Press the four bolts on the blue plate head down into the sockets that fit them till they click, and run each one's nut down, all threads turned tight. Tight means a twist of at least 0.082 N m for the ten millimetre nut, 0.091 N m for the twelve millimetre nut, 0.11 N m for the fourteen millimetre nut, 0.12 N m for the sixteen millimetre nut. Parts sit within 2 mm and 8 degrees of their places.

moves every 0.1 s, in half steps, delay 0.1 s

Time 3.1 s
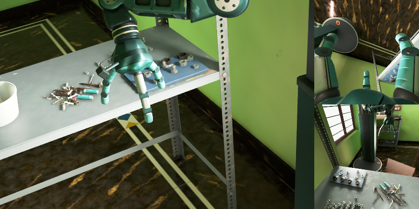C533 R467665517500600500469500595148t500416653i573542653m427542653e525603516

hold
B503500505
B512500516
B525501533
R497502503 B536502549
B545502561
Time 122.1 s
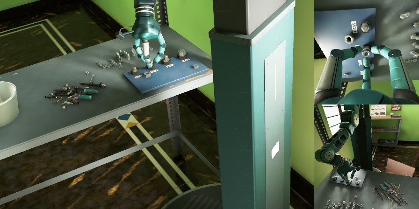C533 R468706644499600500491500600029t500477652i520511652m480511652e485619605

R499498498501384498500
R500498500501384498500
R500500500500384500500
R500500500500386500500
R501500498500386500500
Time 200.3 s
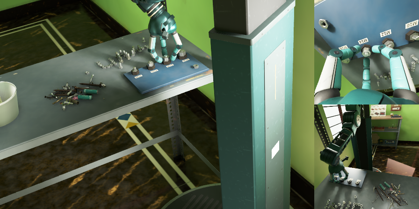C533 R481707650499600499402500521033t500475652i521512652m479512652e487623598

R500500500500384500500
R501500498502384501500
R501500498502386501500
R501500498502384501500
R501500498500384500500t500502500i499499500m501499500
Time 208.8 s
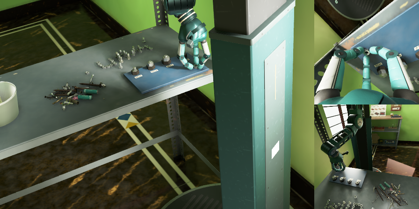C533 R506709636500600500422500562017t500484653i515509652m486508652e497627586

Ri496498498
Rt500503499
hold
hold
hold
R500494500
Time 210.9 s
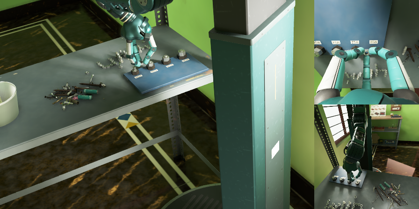C533 R457702637500600500400500503014t500485652i513508651m487508651e479624589

R485506502499452502500
R496500501502422501500
R501500498502400501500
R501500498500390500500
R502500499500388500500
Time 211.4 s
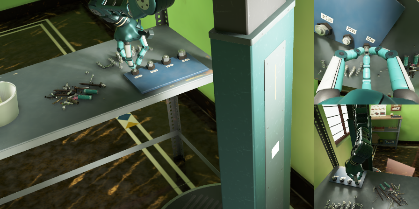C533 R454703637500600500417500444014t500485652i513508651m487508651e485627580

R502500499500386500500
R502500501502386501500
R500500500501388502500
R502500499501402502500
R502500501502420501500
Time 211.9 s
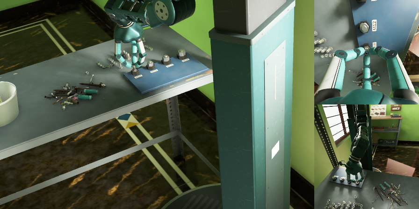C533 R454703637500600499503499400014t500485652i513508651m487508651e496630569

R501500502502452501500
hold
R500500500500496500500
hold
hold
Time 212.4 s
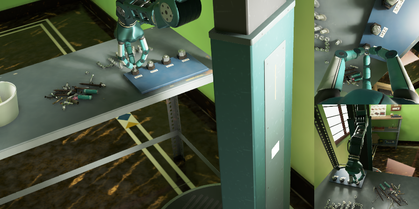C533 R454703637500600500532500405014t500485652i513508651m487508651e498630568

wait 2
R499502502
R499504502
R499506502
R500508500
R500508500
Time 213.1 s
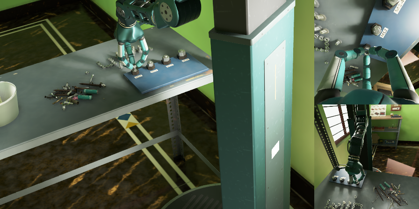C533 R454703637500600500532500405014t500485652i513508651m487508651e497630569

R500506500500506500500
R501504498500536500500t500502499i498499500m502499500
R501502498498568499500
R500502500500594500500i498500500
R500502500500608500500i498500499
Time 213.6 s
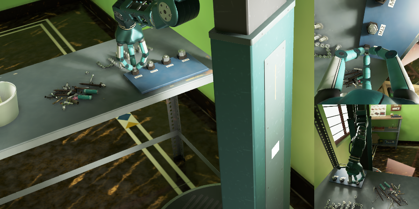C533 R454704637500600499500499400014t500485652i513508652m487508652e494629571

R500502500500616500500
R500502500501618498500
R498502499499616498500
R498500501498616499500
R499500502500616500500
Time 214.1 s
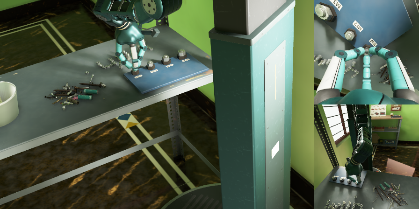C533 R454705637500600500414500448014t500485652i513508652m486508652e482626584

R500500500500616500500
R500500500498616499500
R499500502498616501500
R499500502499616502500
R499500502500616500500
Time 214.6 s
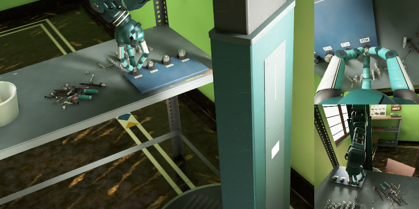C533 R454705637500600500412500548015t500485652i514508652m486508652e476620598

R500500500500616500500
R499500502500616500500
R500500500499616502500
R500500500499616502500
R500500500499616502500i497500499m503499498
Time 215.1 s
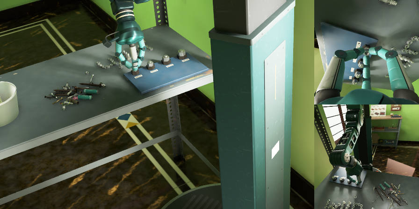C533 R454705637500600501498499600015t500485652i514508652m486508652e483621600

R500500500500616500500
R500500500500616500500
R500502500500616500500
R500502500499614502500i497500499
R502500501500614500500i498500499m503499499
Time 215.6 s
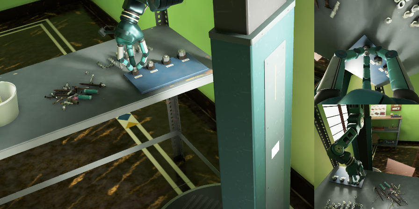C533 R454705637501600500585500553014t500485652i513508652m486508652e492627586

R500500500500610500500t500501500i499500500m501499500
R500500500502598501500t500499500i501500500m499500500
R500500500502536501500i501501500m499501500
R501502498502460501500t500498500i502501500m498501500
R500502500500408500500t500498500i502501500m498501500
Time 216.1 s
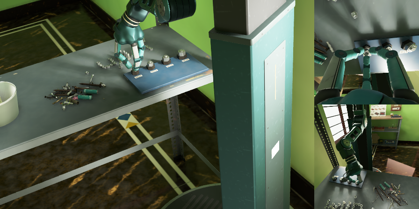C533 R454704637500600500600500490017t500483652i514508652m485508652e495629578

R499502502500390500500t500496500i503502500m497502500
R499500502500384500500
R500500500498384499500t500497500i503501500m497501500
R500500500498384499500
R500500500498384499500
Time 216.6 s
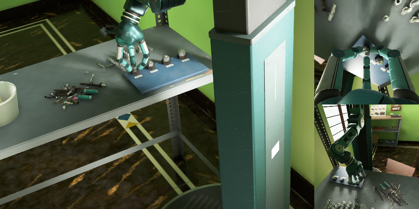C533 R454705637500600501563500578025t500479652i518510652m482510652e488624595

R498500499498384499500
R498500499500384500500t500499500
R498500499500384500500
R498500499500384500500
R498498501500386500500
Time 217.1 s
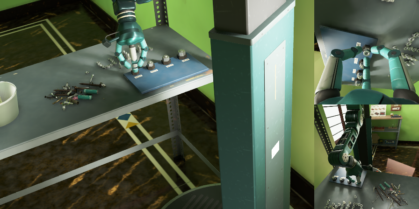C533 R454705637499600500464500593027t500478652i519511652m481511652e477619602

R500500500501384498500
R501500498501384498500
R501502498501384498500
R500500500500384500500
R500500500500384500500
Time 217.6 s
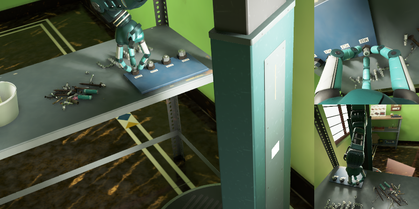C533 R454705637500600500401500516027t500478652i519511652m481511652e477622592

R501500498500384500500
R501502498502384501500
R501502498502384501500
R501500498500386500500
R501500498500386500500
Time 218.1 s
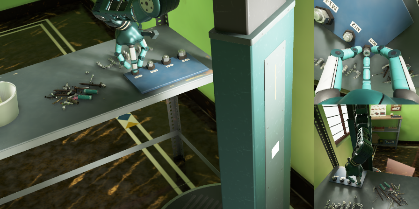C533 R454705637500600500436500423027t500478652i519511652m481511652e488628577

R502502501502386501500t500501500
R502502499502394501500t500504500i497498500m503498500
R501500498499406502500
R499500502499432502500t500504500
R501500502502466501500t500504500i497498500m504498500
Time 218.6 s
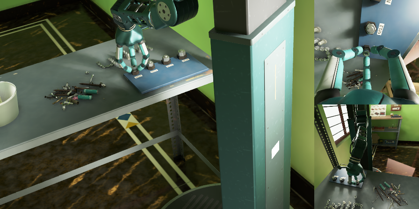C533 R454706637500600499524499403021t500481652i516509652m484510652e497630569

Rt500504500i497498500
Rt500499500i500500501m500500501
Rt500502499i498499499m502499499
hold
R500500500500506500500t500505499i495497498m505497498
R500502500500534500500t500507497i492496496m508495496
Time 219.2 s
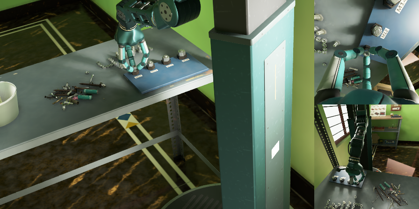C533 R454706637500600500531500405016t500484652i514508652m486508652e497630569

R500502500498564499500t500507497i492495496m509495496
R500500500500590500500
R500500500500606500500t500507497i492495496m509495496
R500500500500614500500t500508497i491495496m510494495
R500500500500616500500t500509496i490494495m511494494
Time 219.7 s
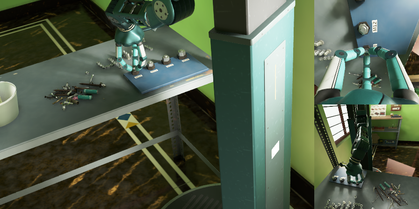C533 R454706637500600500463500407013t500485652i513507651m487508652e490629576

R498500499500616500500
R500500500498616499500
R500500500498618499500
R500500500498618499500
R500500500498616499500
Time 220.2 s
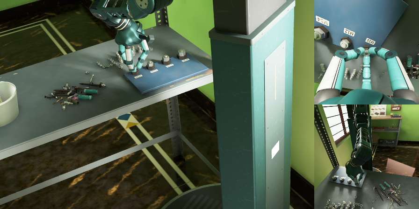C533 R454706637499600500401499486013t500485652i513507652m487507652e478623590

R500500500498614499500
R500500500498614499500
R500500500500616500500
R500500500500616500500
R500500500500616500500
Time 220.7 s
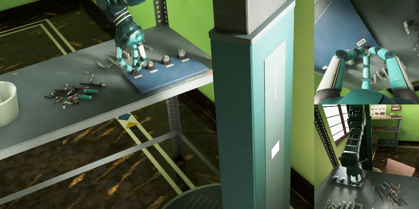C533 R454706637500600501438499578013t500485652i513507652m487507652e477619602

R500500500500616500500
R500500500500616500500
R502500501499616502500
R502500501499616502500
R500500500500616500500
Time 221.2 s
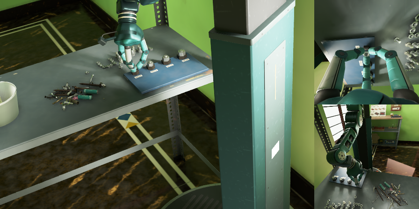C533 R454706637500600500536500593013t500485652i513507652m487507652e486623597

R500500500500616500500
R500500500502616501500
R501500498502616501500t500508496i491495495m509494495
R501500498502610501500t500504498i496498498m504497498
R500500500500602500500t500499500i501500500m499500500
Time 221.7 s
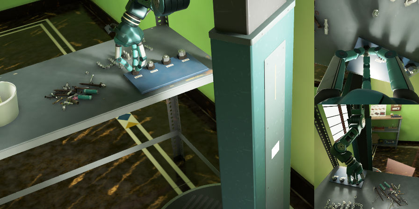C533 R454706637500600500599500516013t500485652i513507652m487507652e494629579

R500500500499556502500
R500500500502496501500t500498500i501501500m499501500
R500500500502440501500t500498500i502501500m498501500
R500500500501406498500t500496500i503502500m497502500
R500500500500388500500m497502500
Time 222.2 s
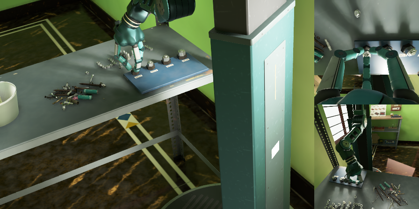C533 R454706637500600500600500509018t500482652i515509652m485509652e494628581

R500500500498384499500t500497500i503502500m497502500
R500500500498384499500t500498500
R500500500498384499500
R500500500500384500500
R498498501500384500500
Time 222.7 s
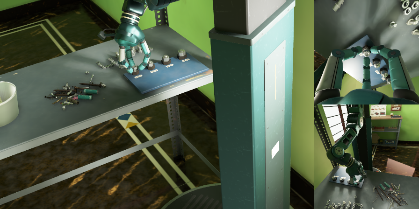C533 R454706637500600500544500590026t500479652i518511652m482511652e485622598

R498498499501384498500
R498498499499384498500m499500500
R500500500498384499500
R499500502500384500500
R500500500500384500500
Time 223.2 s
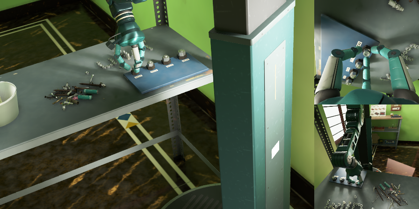C533 R454706637500600500444500583027t500478652i519511652m481511652e476618601

R499500498500384500500
R499500498500384500500
R501500498502384499500
R500500500502384499500
R501500498500384500500
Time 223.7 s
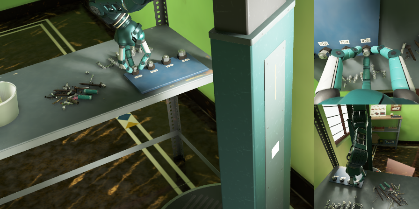C533 R454706637500600500400500493027t500478652i519511652m481511652e478624589

R501500498500384500500
R502500499500386500500
R502500501502402501500t500504500i496498500m504498500
R502500501502428501500
R500500500502482501500t500504500
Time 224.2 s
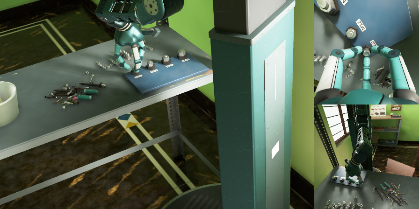C533 R454706637500600500448500414024t500480652i517510652m482510652e490629576

R498500499500536500500t500504500i496498500m504498500
R498502499500578500500t500501500i499499500m502499500
R500502500500602500500t500504498i494497497m506497497
R500500500500614500500t500507497i490494495m510494495
R500500500498616499500t500509496i489493494m511493494
